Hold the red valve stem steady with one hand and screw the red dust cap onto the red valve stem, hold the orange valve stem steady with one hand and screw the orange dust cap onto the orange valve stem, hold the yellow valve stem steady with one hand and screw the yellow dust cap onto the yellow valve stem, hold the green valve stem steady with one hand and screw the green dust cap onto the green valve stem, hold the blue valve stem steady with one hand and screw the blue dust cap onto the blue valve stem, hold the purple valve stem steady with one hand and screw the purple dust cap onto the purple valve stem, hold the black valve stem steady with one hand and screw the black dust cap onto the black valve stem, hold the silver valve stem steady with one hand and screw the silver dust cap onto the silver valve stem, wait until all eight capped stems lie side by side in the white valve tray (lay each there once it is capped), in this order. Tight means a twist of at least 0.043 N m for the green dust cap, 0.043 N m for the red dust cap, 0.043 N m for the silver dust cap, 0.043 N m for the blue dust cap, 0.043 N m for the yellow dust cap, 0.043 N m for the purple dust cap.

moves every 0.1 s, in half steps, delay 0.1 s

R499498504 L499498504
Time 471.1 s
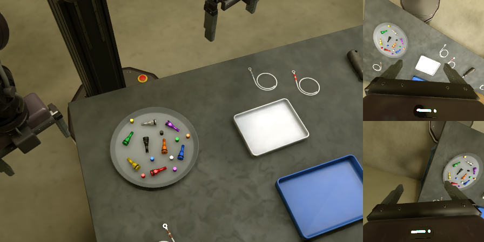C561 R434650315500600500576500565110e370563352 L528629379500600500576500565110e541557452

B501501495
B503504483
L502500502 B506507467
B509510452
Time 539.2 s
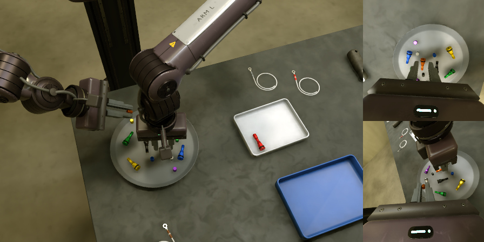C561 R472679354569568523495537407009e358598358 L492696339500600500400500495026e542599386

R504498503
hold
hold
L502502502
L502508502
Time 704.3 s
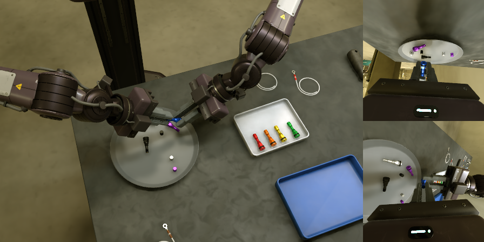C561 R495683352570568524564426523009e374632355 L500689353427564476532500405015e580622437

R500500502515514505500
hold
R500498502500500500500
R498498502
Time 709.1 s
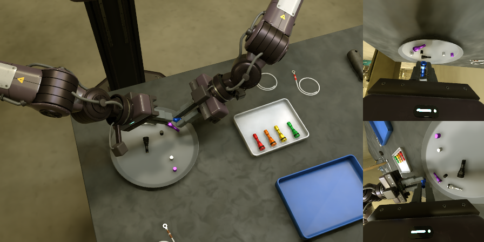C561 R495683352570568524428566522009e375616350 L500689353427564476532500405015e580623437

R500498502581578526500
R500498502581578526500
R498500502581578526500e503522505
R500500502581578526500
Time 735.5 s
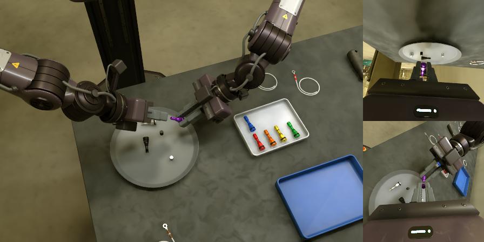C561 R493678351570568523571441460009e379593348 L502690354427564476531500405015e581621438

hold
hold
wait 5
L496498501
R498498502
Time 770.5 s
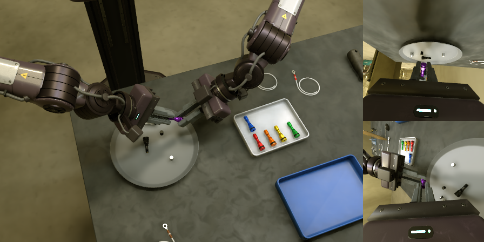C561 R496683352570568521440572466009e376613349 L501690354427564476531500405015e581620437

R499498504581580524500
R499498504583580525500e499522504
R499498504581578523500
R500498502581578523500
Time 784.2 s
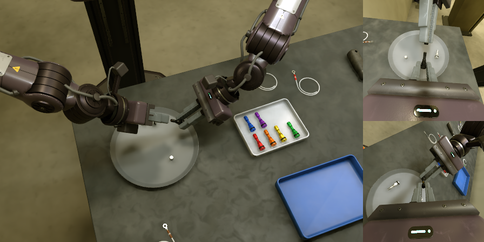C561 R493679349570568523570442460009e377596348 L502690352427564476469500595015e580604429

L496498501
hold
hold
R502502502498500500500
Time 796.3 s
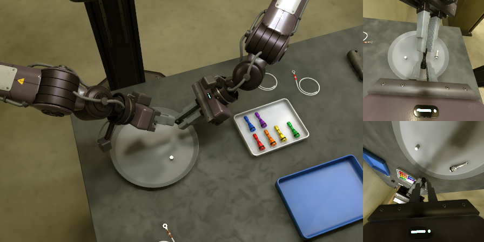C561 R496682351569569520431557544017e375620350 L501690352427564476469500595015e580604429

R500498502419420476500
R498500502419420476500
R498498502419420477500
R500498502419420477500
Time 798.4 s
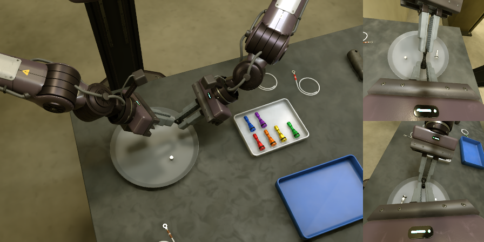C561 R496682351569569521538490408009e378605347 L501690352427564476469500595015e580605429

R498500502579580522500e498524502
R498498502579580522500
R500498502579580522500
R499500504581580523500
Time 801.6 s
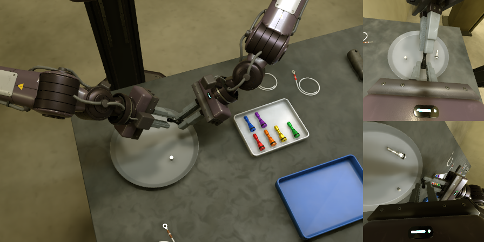C561 R496682351569569521533444576017e375631354 L501690352427564476469500595015e580604429

R498498502419420476500
R498498502419422477500
R498498502419422477500e502470488
R498498502419420477500
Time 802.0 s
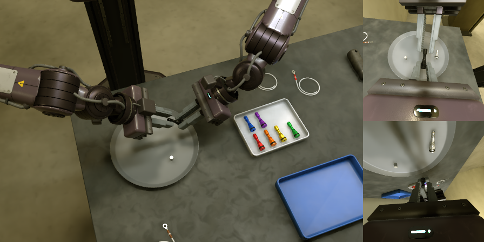C561 R496682351570569520471501596017e375626352 L501690352427564476469500595015e580604429

R498498502419420477500
R500500502421420476500
R500498502421420476500
R498498502419420477500
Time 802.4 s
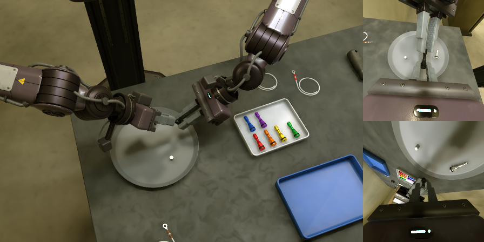C561 R496682351570569521431557544017e375621351 L501690352427564476469500595015e580604429

R498498502419420477500e506470491
R500500502419420476500
R500498502419420476500
R497498504421420478500
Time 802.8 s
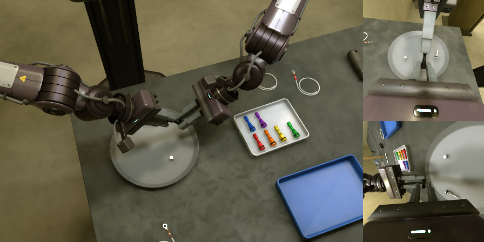C561 R496683351569569521442570459017e376615349 L501690352427564476469500595015e580604429

R498498502419420476500e507468493
R498500502419420476500
R498498502419422476500
R500498502421422476500
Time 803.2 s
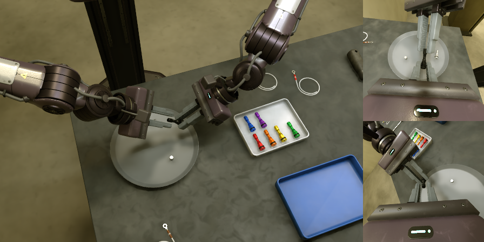C561 R496682351570569520497531405017e377609348 L501690352427564476469500595015e580604429

R498500500419420477500
R498500500419420477500
R500498502425426479483
R500498502454454486500
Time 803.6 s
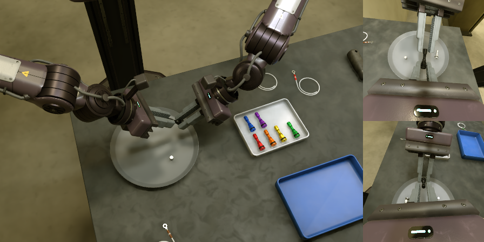C561 R496682351570569520553470421017e379603347 L501690352427564476469500595015e580604429

hold
R498498502498498500500
hold
hold
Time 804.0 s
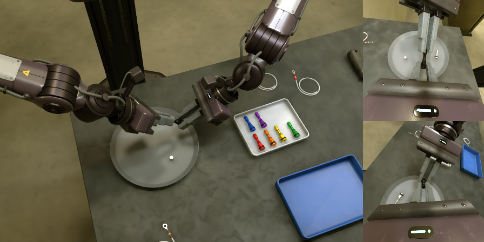C561 R496682351570569521558464427009e379602347 L501690352427564476469500595015e580604429

R498500502506506501500
R498500502535534510500e500506498
R498498502566564520500
R498498502577578522500
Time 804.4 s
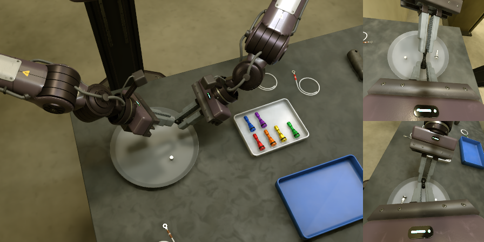C561 R496682351569569521538490408009e379604347 L501690352427564476469500595015e580604429

R498500502579580522500
R497500504581580523500
R498498502581580523500
R498498502581578523500
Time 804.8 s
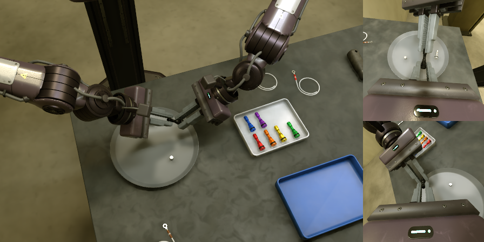C561 R496683351570569520475550417009e376612348 L501690352427564476469500595015e580604429

R500498502579578524500e502522502
R499498504581580524500
R499498504581580523500
R499498504581580523500
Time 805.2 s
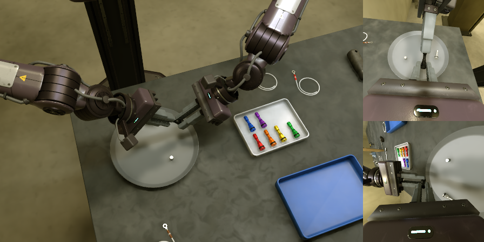C561 R496683351569569520432572488009e375617350 L501690352427564476469500595015e580604429

R497498504579580522500e501520504
R499498504579578522500
R500498502581578523500
R500498502581580523500
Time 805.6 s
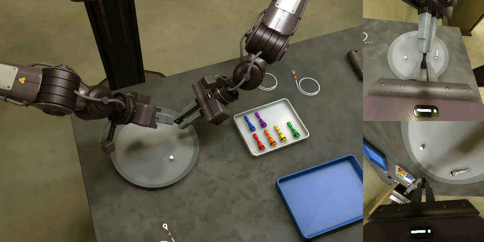C561 R496683351569569521439541568009e375623351 L501690352427564476469500595015e580604429

R500498502579580522500
R499498504579580522500e501522506
R500498502581580523500
R500498502581580523500
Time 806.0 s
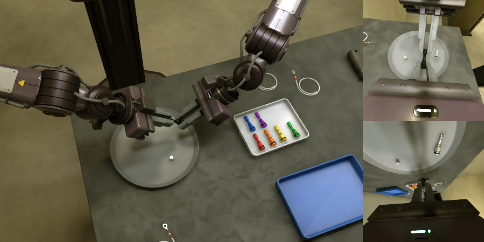C561 R496683351569569520492479597009e375628353 L501690352427564476469500595015e580604429

R498498502579580522500
R498498502579580522500e503520507
R498498502581578523500
R500498502581580523500
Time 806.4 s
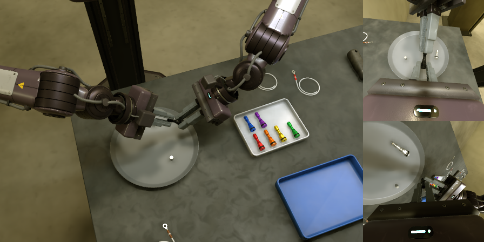C561 R496683351569569521551433554009e375633355 L501690352427564476469500595015e580604429

R500500502575576521515
R498498502545546512508
R498498502
R498498502502502500500
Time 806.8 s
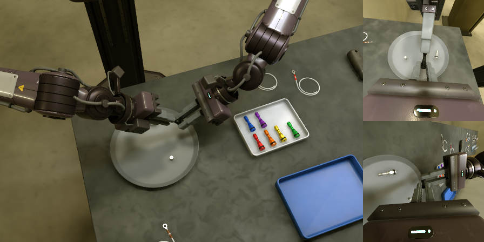C561 R496683351570569520569428506009e376637356 L501690352427564476469500595015e580604429

hold
hold
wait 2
R500500502465464490500
R500500502430430480500e500474488
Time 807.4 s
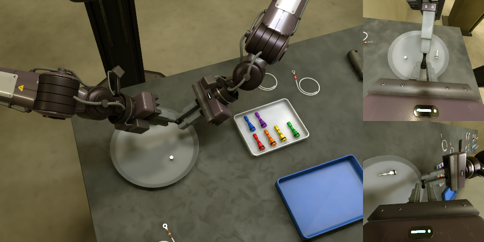C561 R496683351569569521568428511017e376636356 L501690352427564476469500595015e580604429

R498498502419422476500
R498498502419422476500
R498498502419420477500
R498498502419420477500
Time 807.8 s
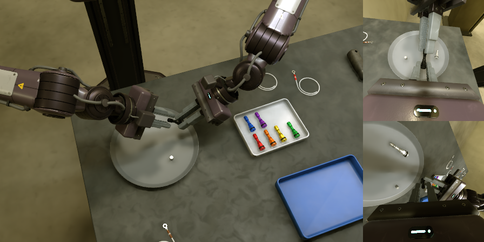C561 R496683351570569521526449582017e375630354 L501690352427564476469500595015e580604429

R498498502421420478500
R498500500421422478500e502472488
R500498500419420476500
R500498502419420476500
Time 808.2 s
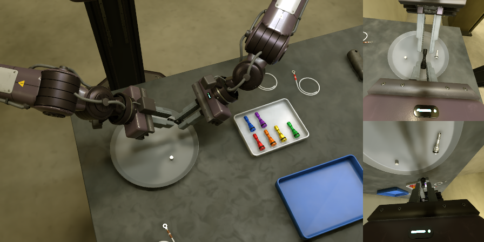C561 R496683351569569521464508593017e375625352 L501690352427564476469500595015e580605429

R498498502419420476500
R498498502419420477500
R500498502419420477500e506470491
R499500504419420476500
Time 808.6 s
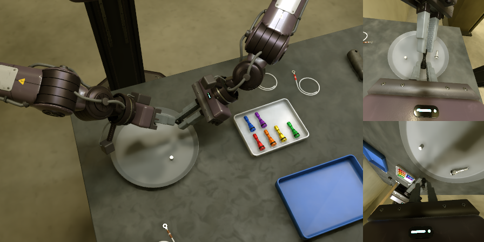C561 R496683351569569521429561533017e375619350 L501690352427564476469500595015e580604429

R497500504421422476500
R498498502421422478500
R498498502419420477500
R500498502419420476500e510468492
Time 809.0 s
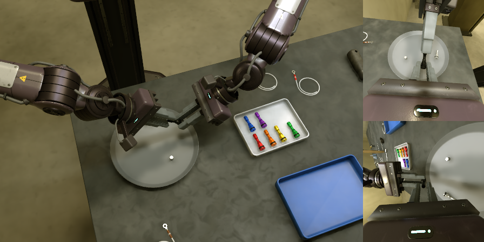C561 R496682351569569520447568450017e376614349 L501690352427564476469500595015e580604429

R500498502419420476500
R498498502419420476500
R498500502421420478500
R498500500419420477500
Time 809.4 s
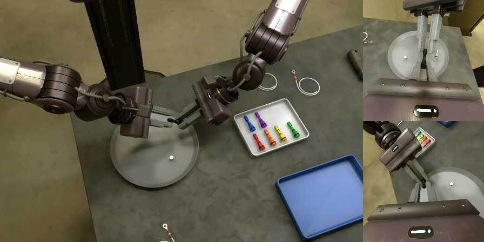C561 R496683351569569521505524403017e378607347 L501690352427564476469500595015e580605429

R498498500419420476500
R500498502427426479483
R500498502454456486500
R498498502485486495500
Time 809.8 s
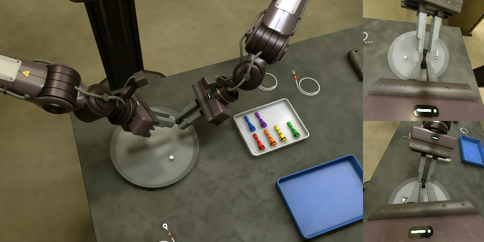C561 R496683351569569521556466424017e379603347 L501690352427564476469500595015e580605429

R498500502498498500500
R498498502
hold
R498498502506506501500
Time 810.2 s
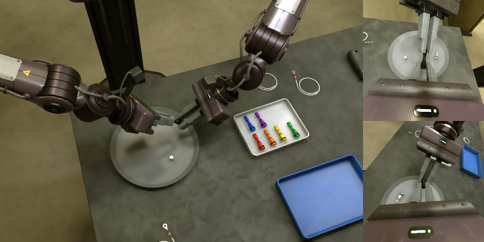C561 R496683351570569520557464427009e379602347 L501690352427564476469500595015e580605429

R498500502535534510500e500508498
R498500502566564520500
R498498502577578522500
R498500502579580522500
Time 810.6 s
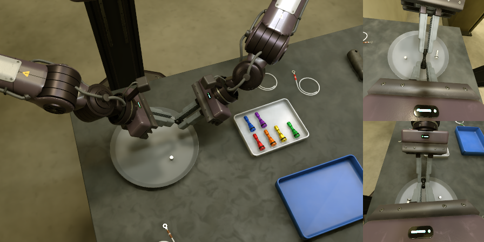C561 R496683351569569520523506403009e378606347 L501690352427564476469500595015e580604429

R500498502579580522500
R500498502581580523500
R499498504581578523500e497522504
R497500504579578522500
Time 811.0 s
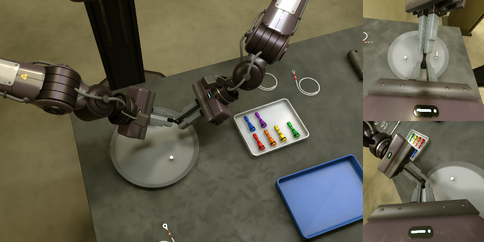C561 R496683351570569521461560430009e376613348 L501690352427564476469500595015e580604429

R498498502579580522500
R498498502581580523500
R499498504581580523500
R499498504581580524500e504522503
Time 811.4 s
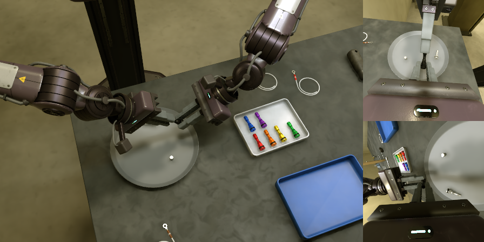C561 R496683351570569520429569510009e375619350 L501690352427564476469500595015e580604429

R499498504581578523500
R500498502581578523500
R500498502581580523500
R500498502579580522500e501520506
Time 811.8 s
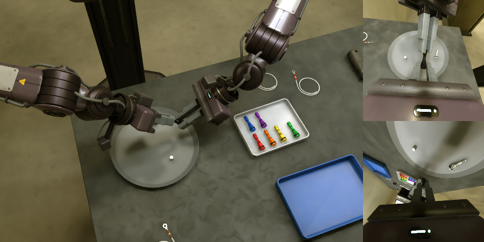C561 R496683351569569521449526582009e375625352 L501690352427564476469500595015e580604429

R498498502579580522500
R498498502581580523500
R500500502581578523500
R500498502581578523500
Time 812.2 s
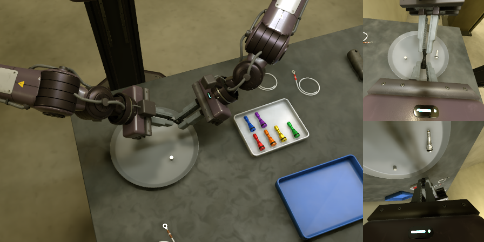C561 R496683351569569521508464593009e375630353 L501690352427564476469500595015e580604429

R500498502579580522500
R500498502579580524500e505520507
R497498504581580523500
R498498502575574521515
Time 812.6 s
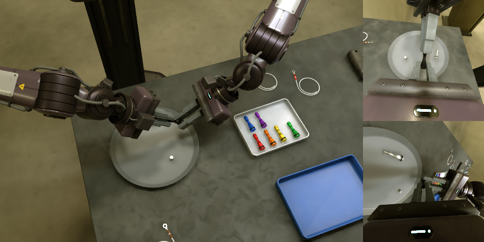C561 R496683351569569520561428534009e376635355 L501690352427564476469500595015e580604429

R498500502547546512508
hold
hold
hold
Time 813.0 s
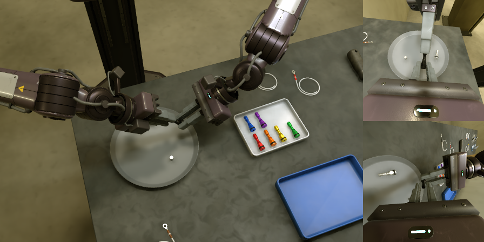C561 R496683351570569520569428506017e376637356 L501690352427564476469500595015e580604429

R500498502500500500500
R500498502494494499500
R500498502465466490500
R498498502434436480500e498476487
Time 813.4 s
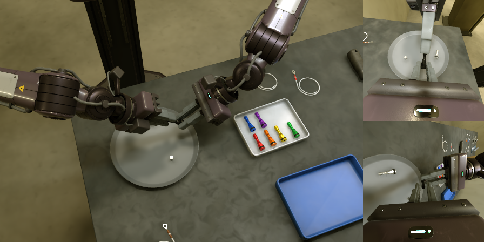C561 R496683351570569521565427522017e376636356 L501690352427564476469500595015e580604429

R498498502421422478500
R498498502419420477500
R500498502419420476500
R498500502419420477500
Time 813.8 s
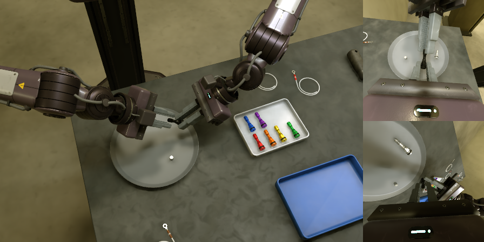C561 R496683351570569521518455588017e375631354 L501690352427564476469500595015e580605429

R498500502419420477500e502470488
R498498500421420476500
R498498500419420476500
R498500502419422477500
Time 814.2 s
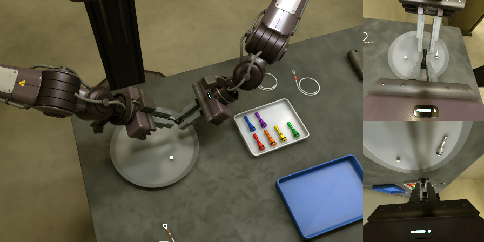C561 R496683351570569521457517588017e375625352 L501690352427564476469500595015e580604429

R499498504419422477500
R500498502419420476500
R498498502419420476500e506470491
R498498502419420477500
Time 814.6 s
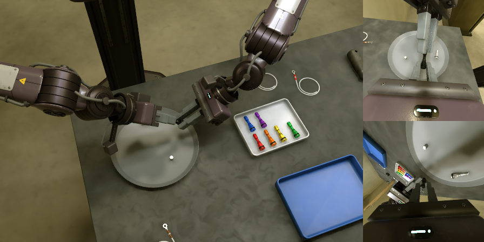C561 R496683351570569521428566523017e375619350 L501690352427564476469500595015e580604429

R500498502419420477500
R499500504421420476500
R498498502421420476500
R498498502419420476500
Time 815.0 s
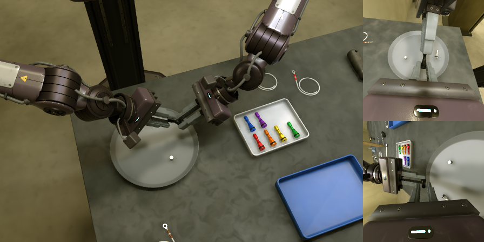C561 R496683351569569521453565440017e376614349 L501690352427564476469500595015e580604429

R498498502419420477500e512472492
R498500502419422477500
R500498502419422476500
R500498502419420476500e513468494
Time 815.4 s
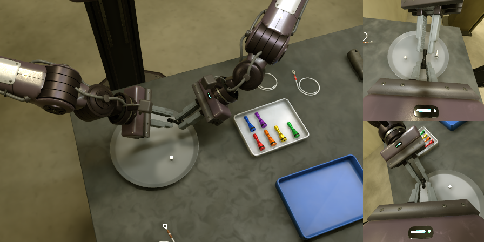C561 R496683351570569520513515402017e377608348 L501690352427564476469500595015e580604429

R498498502419420477500
R498498502421420478500
R498500502421420478500
R498500500425426479483
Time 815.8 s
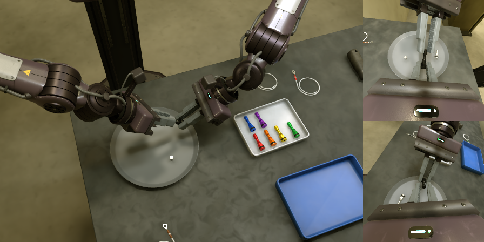C561 R496683351569569520564455438017e380601347 L501690352427564476469500595015e580604429

R500498502454454486500
R500498502485484495500
R498498502
hold
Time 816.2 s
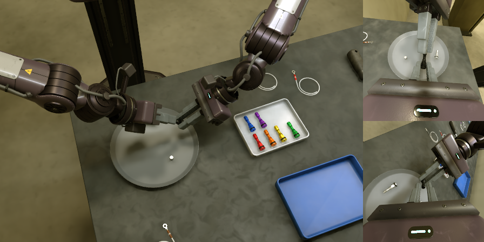C561 R496683351569569521571440463009e381599346 L501690352427564476469500595015e580604429

hold
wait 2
R498500502535534510500
R498500502570568520500
R498500502579580522500e490528500
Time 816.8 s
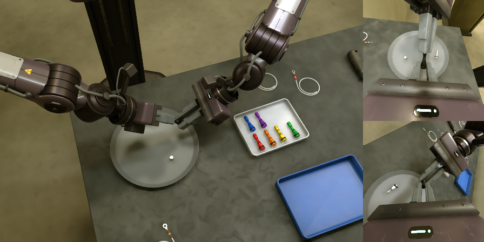C561 R496683351569569521565453440009e380602347 L501690352427564476469500595015e580604429

R498498502579580522500
R498498502581580523500
R500498502581580523500
R498500502579580522500
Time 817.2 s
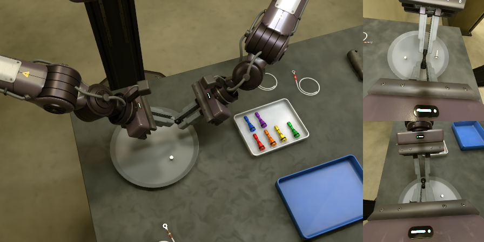C561 R496683351570569521515514402009e377608348 L501690352427564476469500595015e580604429

R498498502579580522500
R497498504581578523500e497522504
R499498504581578523500
R499498504581580524500
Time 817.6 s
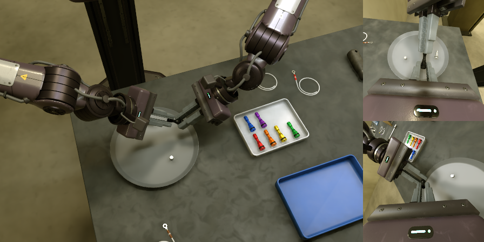C561 R496683351570569521455564437009e376614349 L501690352427564476469500595015e580604429

R499498504581580523500
R499498504579580522500
R499498504581580523500e501522504
R499498504581578523500
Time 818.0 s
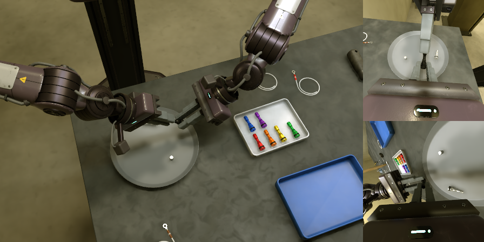C561 R496683351569569520428566520009e375620350 L501690352427564476469500595015e580604429

R499498504581578523500
R500498502581580523500
R500498502579580522500
R500498502579580522500e503518505
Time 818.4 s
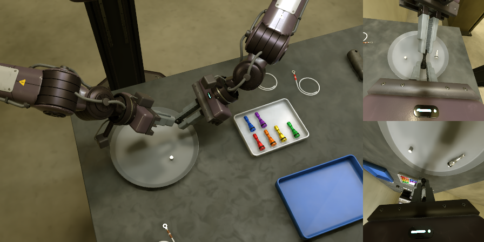C561 R496683351570569520455519587009e375626352 L501690352427564476469500595015e580604429

R499498504581580523500
R500498502581580523500
R498498502581580523500
R498500502581580523500
